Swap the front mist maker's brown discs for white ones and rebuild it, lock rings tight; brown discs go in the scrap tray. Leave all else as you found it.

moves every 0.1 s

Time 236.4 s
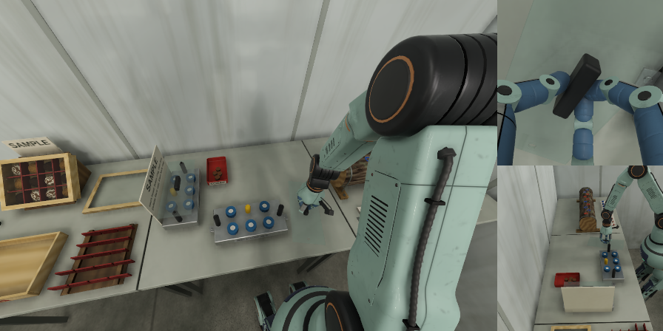C550 R558663331500600500400500508010t500482646i506508642m494508642e551524291

Rt500519490i494485493m506486493
Rt500518491i488489491m512489491
Rt500518491i489490491m511490491
R500498498t500517492i490490492m510491492
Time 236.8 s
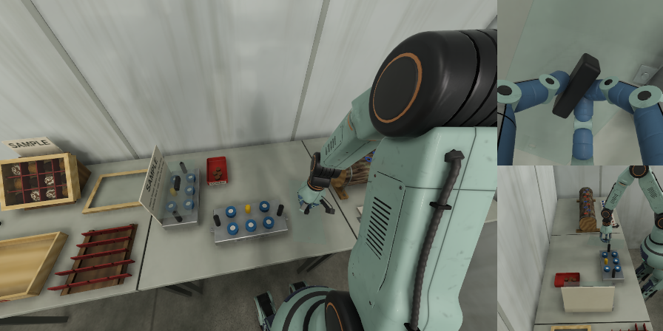C550 R558662331500600500400500508010t500481646i506508642m494508642e551523290

R499488490500501500500
R497475480500504500500t500516492i491490493m509491493
R491464469500512500500i491491493
R483458462499520500500
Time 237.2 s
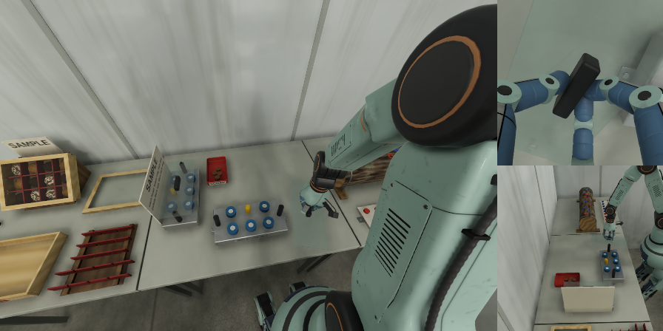C550 R557655324500600500401500513010t500481646i506508642m494508642e550516277

R473458462499528500500
R465462468499535500500
R455471477499539500500
R447483488499539500500
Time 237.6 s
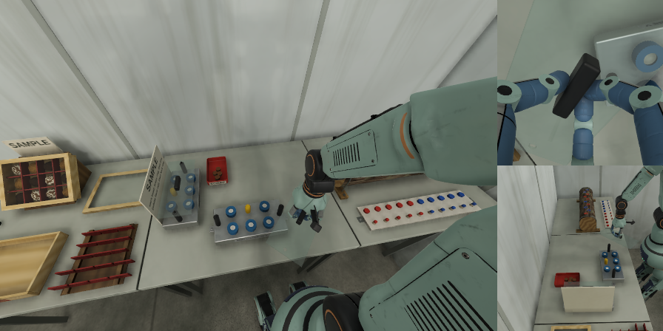C550 R542637309501600501421500561010t500481646i506508642m494508642e548509252

R441495501499536500500
R439503512499533501500
R439506520499530501500
R443507524500527501500
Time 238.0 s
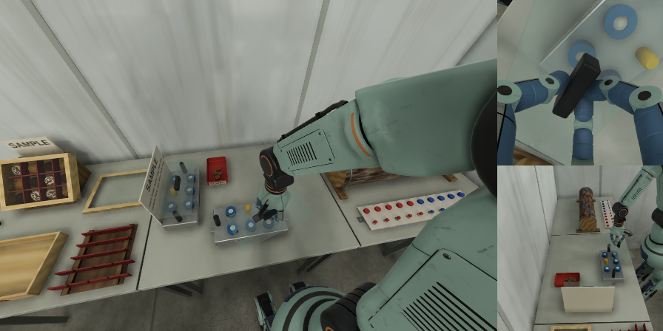C550 R516637313501600500460500592010t500481646i506508642m494508642e543511260

R455506521500521501500
R468505516500514501500
R483503509500507501500
hold
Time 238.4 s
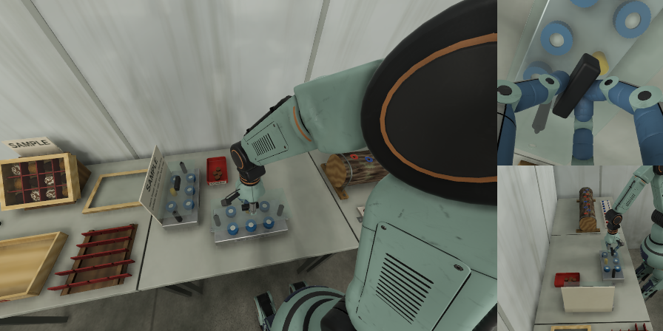C550 R502639320501600500482500598010t500481646i506508642m494508642e536514269

hold
hold
R499506500
R498512500500501501500
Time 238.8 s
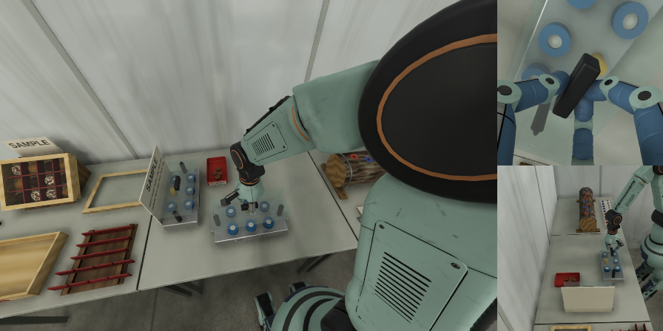C550 R501640320500600500482500598010t500481646i506508642m494508642e535515270

R499512500
R500509500500500500500
R500508500
R500507500
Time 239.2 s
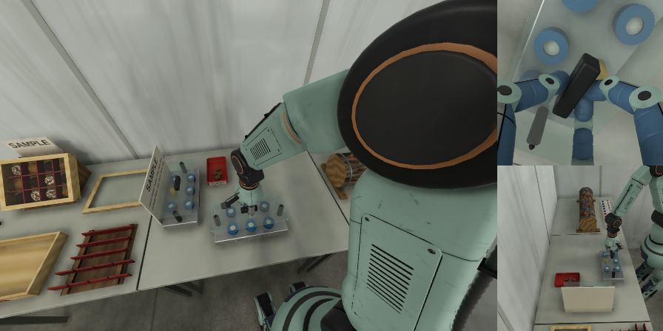C550 R501645320500600500482500598010t500481646i506508642m494508642e534516273

hold
hold
R500501500t500512495i493493495m506493495
Rt500504499i498498499m502498499
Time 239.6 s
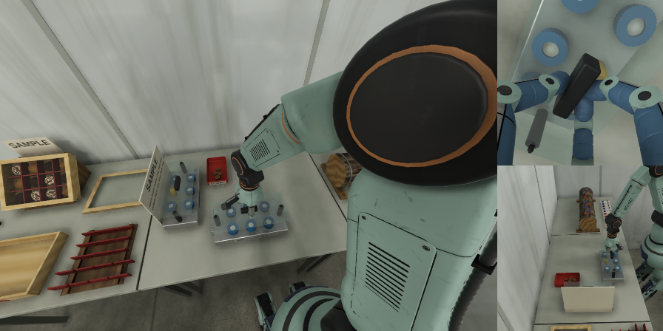C550 R501645320500600500482500598010t500481646i506508642m494508642e533516274

Rt500499500i501500500m499500500
Rt500497500i503501500m497501500
Rt500495500i504502500m496502500
Rt500491500i514505502m486505502
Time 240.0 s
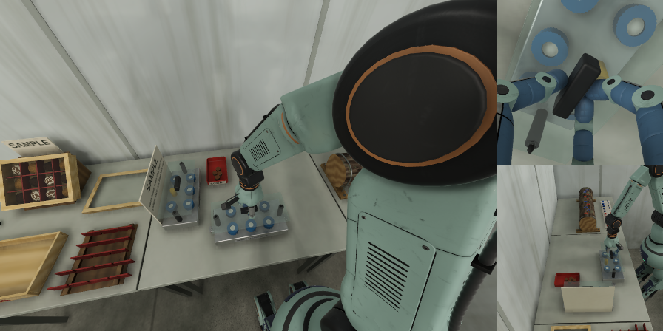C550 R501646320500600500482500598015t500478646i508509643m492509642e533516274

Ri517506503m483506503
Rt500496500i513504503m487504503
hold
Rt500501500i502500501
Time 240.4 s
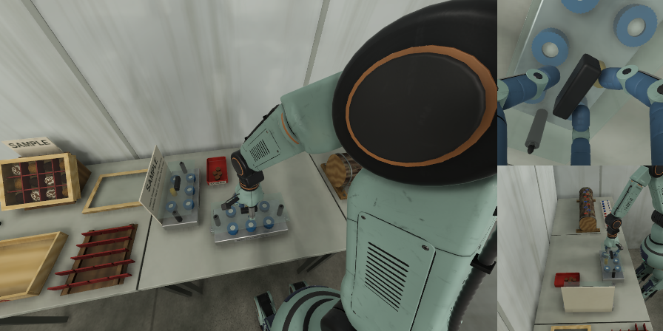C550 R501646320500600500482500598039t500471647i523514645m477514645e533517274

R500498500m499500501
R500491500
R500481499500499500500
R501471498500492500500
